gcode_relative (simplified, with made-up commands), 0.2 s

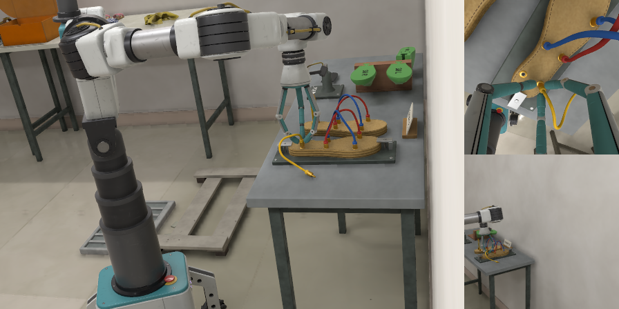R 533 -203 859, -5 -16 -98, -33 -93 17, 16, tips 0 -17 199, 11 6 198, -12 6 198. Base. Camera 232 -1623 1511, 7 91 -42, 98 -15 -16

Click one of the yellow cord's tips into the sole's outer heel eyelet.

G91 G1 X-0.4 Y-0.4 Z0.4 A0.2 B-0.2 C0.0 S14.9
M100 (index) 0.9 0.5 -0.3
